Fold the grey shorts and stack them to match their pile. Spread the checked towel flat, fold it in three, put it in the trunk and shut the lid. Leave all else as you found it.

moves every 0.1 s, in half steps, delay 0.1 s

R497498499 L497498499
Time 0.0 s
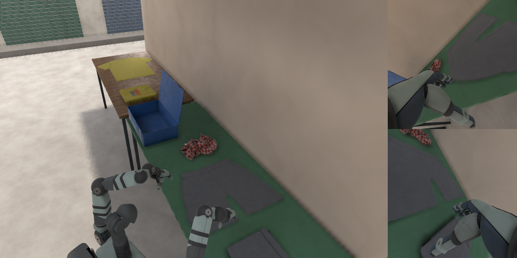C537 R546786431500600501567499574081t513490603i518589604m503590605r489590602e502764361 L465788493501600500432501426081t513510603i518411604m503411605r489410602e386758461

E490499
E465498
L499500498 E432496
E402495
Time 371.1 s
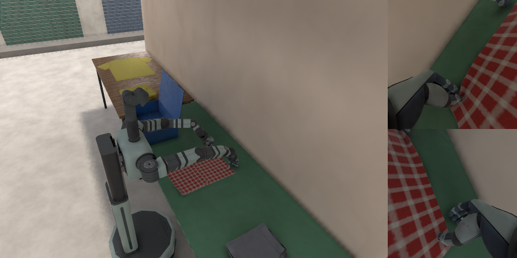C537 R576831572489599487562517576040t512513604i518565605m503565605r489565603e512754519 L540832628498600499408498461000t512468605i518457606m503457606r489460602e450776628

Lt501489496i499507497m501504498
Lt502478491i498513494m501506496
Lt504469484i497519491m501509494
Lt504467482i497520490m501510494
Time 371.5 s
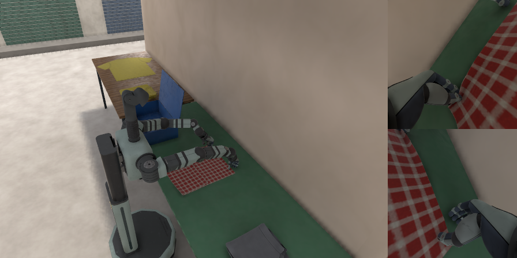C537 R576831572489599487562517576040t512513604i518565605m503565605r489565603e512754519 L540832628498600499408498461000t512466605i517458605m503460606r489461602e450776628

Lt504468483
hold
Lt504468483
hold
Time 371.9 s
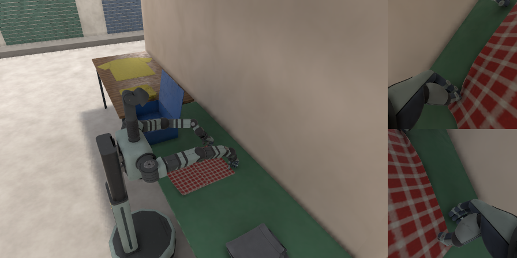C537 R576832572489599487562517576040t512513604i518565605m503565605r489565603e512754519 L540832628498600499408498461000t512465605i518459605m504460605r489461602e450776628

R495496497 L496496496e503506495
R494494499 L494492495500502500500e499506497
R492490503501502498500 L490488493
R489488508 L486484493503502499500
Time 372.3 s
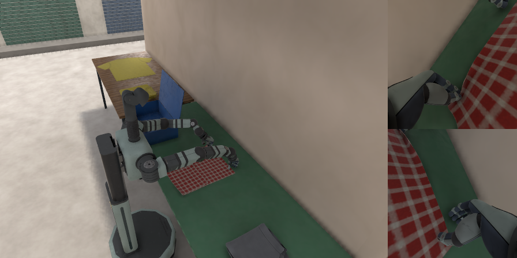C537 R576831573489599487563517576040t512513604i518565605m503565605r489565603e512753519 L540831627498600499408498462000t512465605i518459605m504460605r489461602e449776628

R488488510501502498500 L485480490501502498500
R486490511501504498500 L483478489501504498500
R486490511 L483476489501504498500
R485494513502504501500 L481476488501504498500
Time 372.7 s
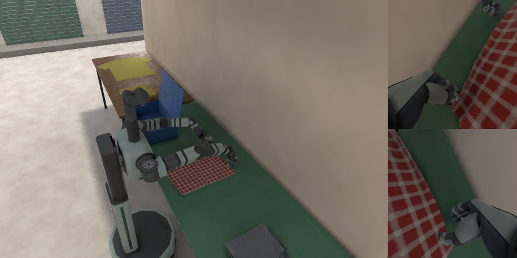C537 R574829576490599488564516575040t512513604i518565605m503565605r489565603e511750520 L536827625500600500407500464000t512465605i518459605m504460605r489461602e446776631

R487496513503504499500 L484476488501502498500
R487498513501506498500 L484476488502502496500
R486498515501506498500 L485474486
R483500516501504498500 L484476488502502496500
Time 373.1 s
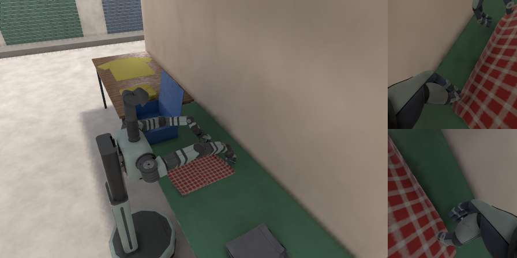C537 R572829579490599489567515573040t512513604i518565605m503565605r489565603e510749522 L534823623502600501406502465000t512465605i518459605m504460605r489461602e444775633

R484500514501504498500 L483476489502502496500
R485500513502504501500 L484478488499504497500
R488498512502504501500 L487480489499502497500
R488500510 L491486491501502498500
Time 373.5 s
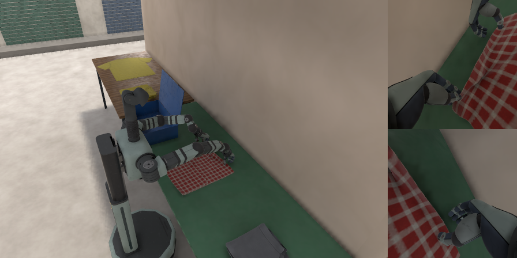C537 R569829583490599490569514571040t512513604i518565605m503565605r489565603e508749524 L531818621504600501406504467000t512465605i518459605m504460605r489461602e442774635

R493500505501502498500 L495490493
R496500500
hold
hold
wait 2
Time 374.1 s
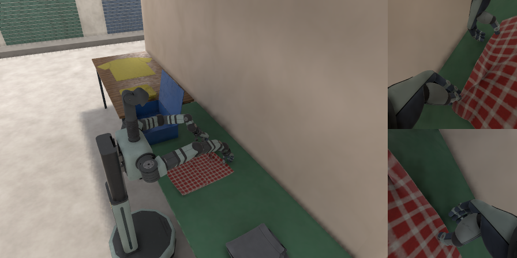C537 R568829584490599491570513570040t512513604i518565605m503565605r489565603e508750525 L530817621504600502405505468000t512465605i518459605m504460605r489461602e442774635

L499498497
R500498496
hold
L499498497
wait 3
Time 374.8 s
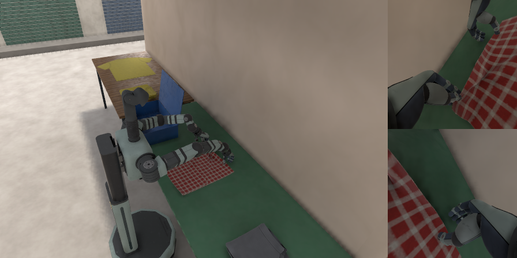C537 R569829584490599491570514570040t512513604i518565605m503565605r489565603e508750525 L530817620504600502405505468000t512465605i518459605m504460605r489461602e442774635

R496500494
R495502491
R495504488500502500500
R494504486
R492504485500502500500
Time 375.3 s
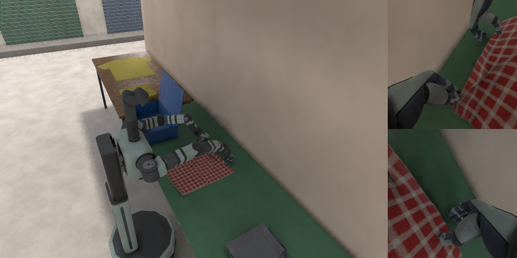C537 R568831583490599491571514570040t512513604i518565605m503565605r489565603e509749524 L530817620504600501405505468000t512465605i518459605m504460605r489461602e442774635

R490504484500502500500
R488502483
R487500485500502500500t500501500
R484498488
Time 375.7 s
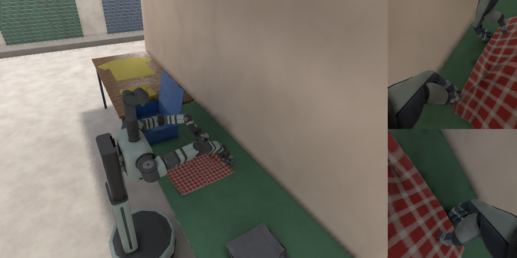C537 R566832580490599491571514569040t512513604i518565605m503565605r489565603e510745522 L530817620504600502405505468000t512465605i518459605m504460605r489461602e442774635

R484498488500502500500r500499500
R482498487r500500499
R483498489500502500500r500499500
R487498489500502500500t500505500i500498500m500499500r500496500
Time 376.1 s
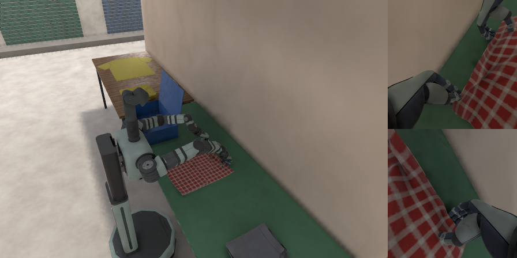C537 R563831578490599491572514568039t512514604i518565605m503565605r489565602e510741520 L530817620504600502405505468000t512465605i518459605m504460605r489461602e442774635

R494498490500504500500t500501500i500499500r500499500
R499498488500504500500t500503500i500498500r500498500
R503498486500504500500t500499500i500499500r500502500
R509498482500506500500i500500501
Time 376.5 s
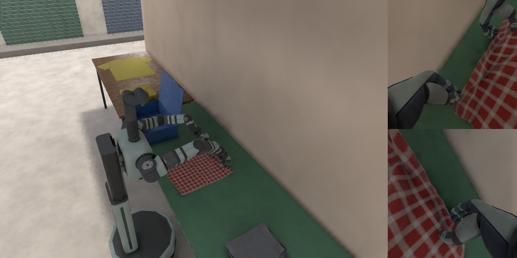C537 R563831576490599491574514566035t512516604i518563605m503564605r489563602e511740519 L530817620504600501405505468000t512465605i518459605m504460605r489461602e442774635

R510498480500506500500i500501500m500499500r500501500
R510498480500506500500i500500499
R509498482t500501500i500499500m500499500r500499500
R508498484501504498500i500499500
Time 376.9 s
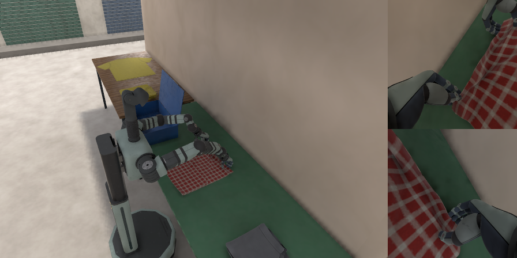C537 R565831572489599491577514563036t512515604i518564605m503563605r489564602e511740517 L530817620504600502405505468000t512465605i518459605m504460605r489461602e442774635

R508500484502506496500m500499500r500499500
R508500484502506496500t500503500i500499500r500497500
R507498486504506497500t501507499i500496499m500498499r500495500
R509498487504506497500t500501500i500499500m500499500r500498500
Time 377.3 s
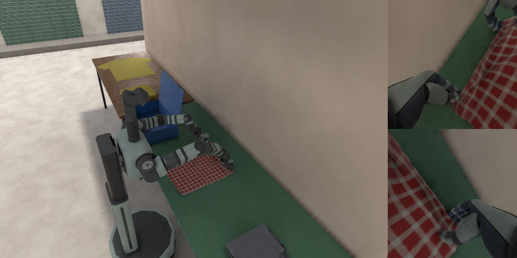C537 R567832570491599493579511560031t513518604i518562605m503562605r489561602e512739515 L530817620504600502405505468000t512465605i518459605m504460605r489461602e442774635

R509498487501506498500t500504500i500497500m500498500r500497500
R507500486501504498500t500498501i500500501m500500501r500502500
R507500486501504498500t500502500i500499500r500499500
R505500489501504498500t500498500r500502500
